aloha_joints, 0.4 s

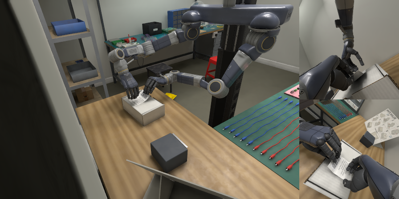R joints 36 74 -66 54 89 -93 -68, 567 -234 119, -9 -17 -98, 9 98 -18, 26, tips 15 26 124, 21 67 125, 4 67 125, -13 68 122, -28 70 109. L joints -32 42 -65 62 124 84 -84, 499 -205 117, 83 -3 -56, -56 2 -83, 0, tips 16 -35 123, 21 -47 124, 4 -46 125, -13 -47 122, -28 -49 109. Torso joints 541. Base. Camera 1056 512 637, -53 -65 -54, -74 67 -7
[-0.566, 0.738, -1.140, 1.084, 2.167, 1.473, -1.465, 0.00, 0.016, -0.035, 0.123, 0.021, -0.047, 0.124, 0.004, -0.046, 0.125, -0.013, -0.047, 0.122, -0.028, -0.049, 0.109, 0.621, 1.289, -1.154, 0.936, 1.551, -1.619, -1.187, 0.27, 0.015, 0.026, 0.124, 0.021, 0.067, 0.125, 0.004, 0.067, 0.125, -0.013, 0.068, 0.122, -0.028, 0.070, 0.109, 0.541, 0.000, 0.000, 0.000]

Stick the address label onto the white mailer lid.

[-0.567, 0.738, -1.140, 1.084, 2.168, 1.474, -1.465, 0.00, 0.017, -0.043, 0.121, 0.020, -0.042, 0.122, 0.004, -0.043, 0.123, -0.013, -0.047, 0.122, -0.028, -0.049, 0.109, 0.617, 1.282, -1.155, 0.943, 1.549, -1.611, -1.180, 0.27, 0.015, 0.027, 0.124, 0.021, 0.067, 0.125, 0.004, 0.067, 0.125, -0.013, 0.068, 0.122, -0.028, 0.070, 0.109, 0.541, 0.000, 0.000, 0.000]
